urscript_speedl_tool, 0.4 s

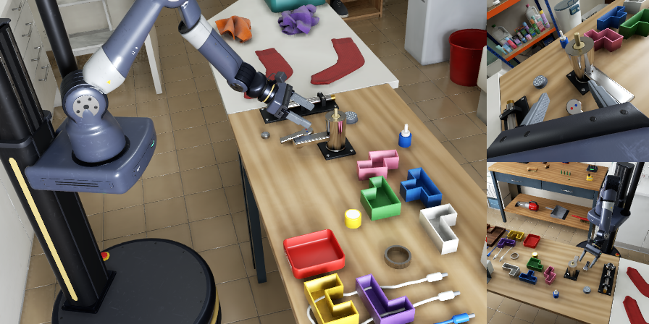R 100 864 1335, 81 57 -13, -20 5 -98, 79. Camera 1750, -6 60 79, 99 10 0

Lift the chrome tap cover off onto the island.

speedl(in_tool([0.175, 0.065, 0.029, -0.15, -0.07, 0.01]), a=5)
rq_move(73)
